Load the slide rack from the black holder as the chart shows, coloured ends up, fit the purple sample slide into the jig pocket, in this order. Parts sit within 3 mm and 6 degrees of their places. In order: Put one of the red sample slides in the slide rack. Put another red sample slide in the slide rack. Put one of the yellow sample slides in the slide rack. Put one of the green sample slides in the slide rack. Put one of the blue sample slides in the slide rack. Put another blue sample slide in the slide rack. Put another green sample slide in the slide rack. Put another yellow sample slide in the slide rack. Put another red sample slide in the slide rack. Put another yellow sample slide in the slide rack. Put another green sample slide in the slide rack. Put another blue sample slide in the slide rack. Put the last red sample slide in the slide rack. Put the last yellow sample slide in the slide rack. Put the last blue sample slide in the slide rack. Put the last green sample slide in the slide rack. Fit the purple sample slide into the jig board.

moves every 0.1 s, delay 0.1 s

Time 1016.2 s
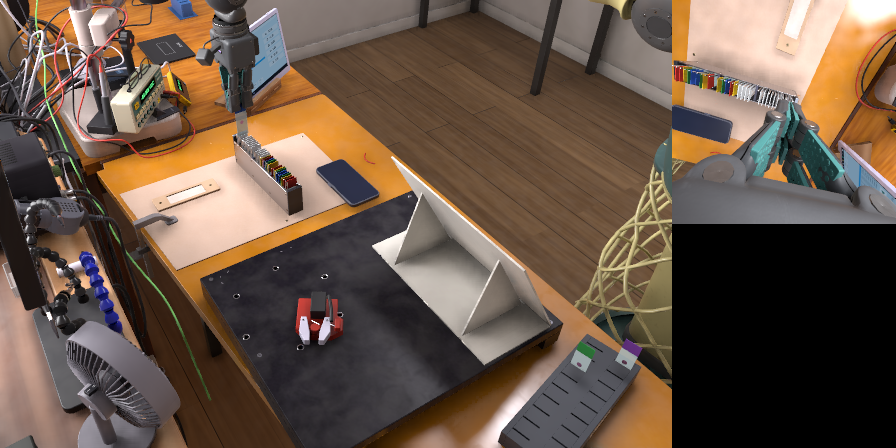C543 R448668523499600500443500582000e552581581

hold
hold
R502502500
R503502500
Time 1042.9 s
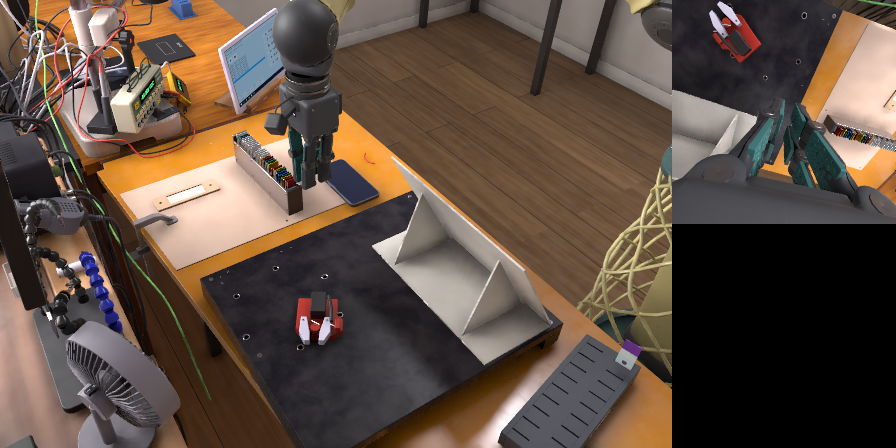C543 R489651440501600502442499582012e540548539

R524495456504499495500
R524496457504499494500e493491453
R526495455505499493500
R527495454506499492500e495496450
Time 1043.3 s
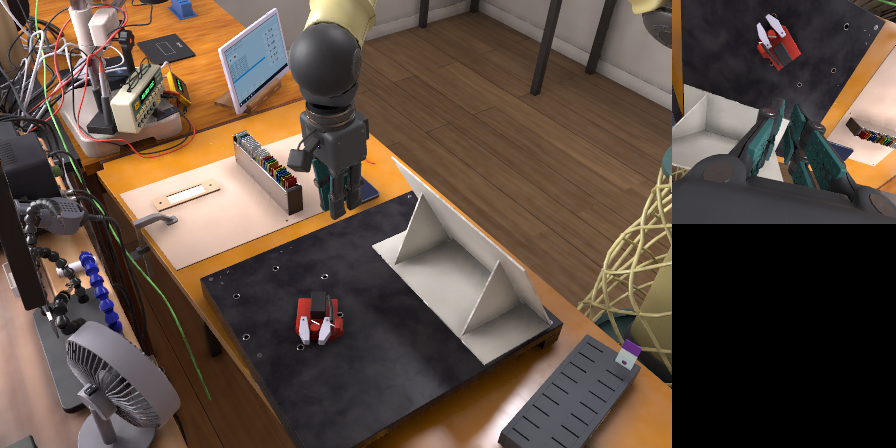C543 R499649420509599508441499581012e537542519

R528495454506499492500
R528495455506499492500e497501448
R528494455507499491500
R528495455507499490500e499506447
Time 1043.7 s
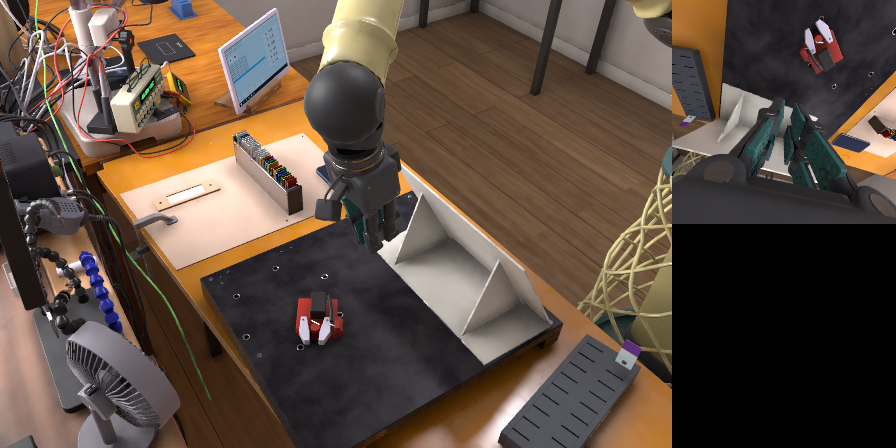C543 R511646400521596518440498580012e535541496

R529496455507499490500
R528496456508498490500e502512446
R527496456508498490500
R527496456508499490500e506517446
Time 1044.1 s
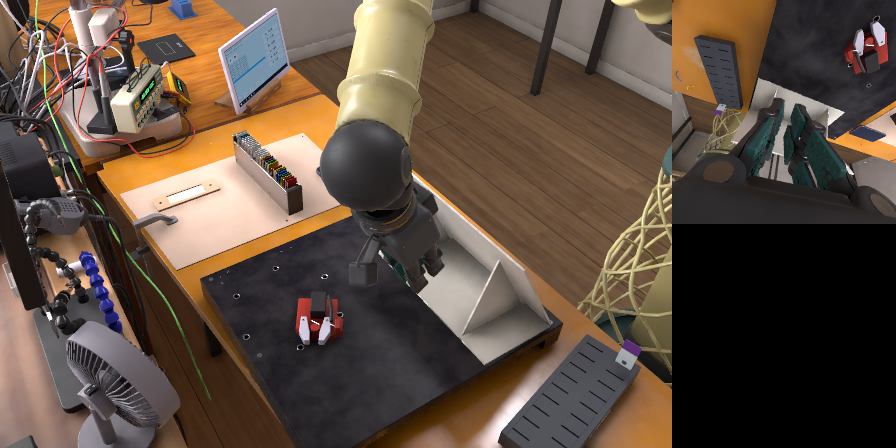C543 R523644380534589530437497578012e535544471

R527494456508499490500
R528495457508498490500e509522448
R530497458508498490500
R533499462508499490500
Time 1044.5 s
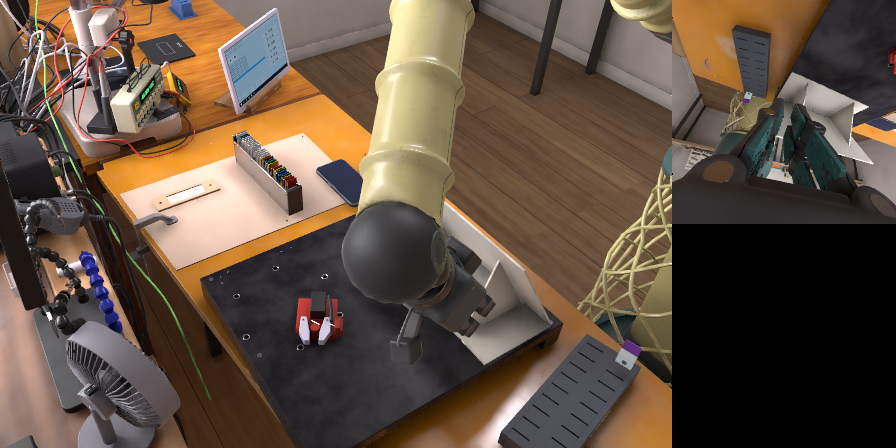C543 R535642361546579542435498576012e539552448

R537500468508499491500e512521460
R540502479507499492500
R541504491507499492500
R543507504507499492500
